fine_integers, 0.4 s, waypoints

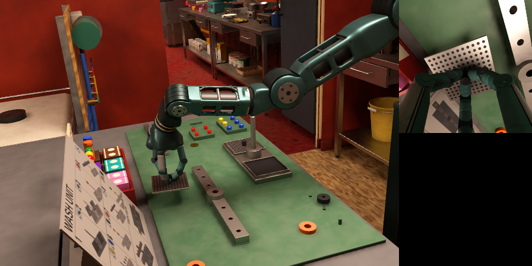R 645 -233 961, 0 0 -100, -39 92 0, 10, tips 0 -14 152, 11 6 152, -11 6 152. Base. Camera 970 747 1487, -37 -85 -37, -90 43 -9
64506,-23280,96086,6167,-30787,-26,972,0,-1386,15208,1109,640,15229,-1111,641,15189,0,0,0

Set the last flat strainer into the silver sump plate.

64466,-23225,99369,6166,-30776,-28,1052,0,718,14007,-1494,-962,13329,1392,-761,13388,-3,0,-3
